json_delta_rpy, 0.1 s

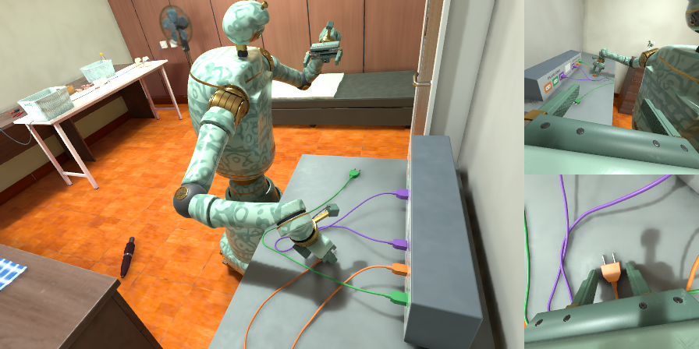R 393 -536 820, 27 31 -91, 75 -66 0, 50. L 367 129 1120, -14 -97 -19, -99 15 0, 110. Base. Camera 456 -1057 1465, -28 77 -57, 96 21 -18

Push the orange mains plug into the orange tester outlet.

{"right": {"position": {"x": -0.3, "y": -0.2, "z": -0.9}}}
